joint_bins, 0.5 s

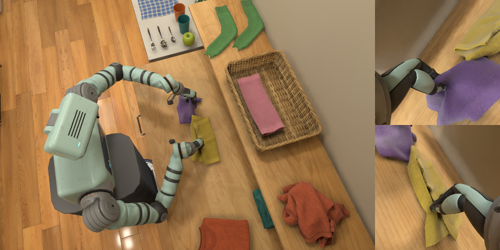R joints 34 12 -37 103 37 -98 61, 479 -8 823, 1 1 -100, 94 34 2, 0, tips 11 38 104, 18 36 103, 2 46 107. L joints 31 50 -28 108 58 -78 53, 522 243 850, 4 -1 -100, -98 21 -4, 3, tips 13 -27 105, 18 -43 106, 4 -43 106. Torso joints 248. Base. Camera 358 -400 2130, 8 37 -93, 96 -29 -4

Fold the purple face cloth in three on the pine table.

128 128 128 128 128 128 128 0 128 127 129 128 128 128 128 128 128 127 132 130 126 132 132 123 0 128 128 128 128 128 128 128 128 128 128 128 128 128
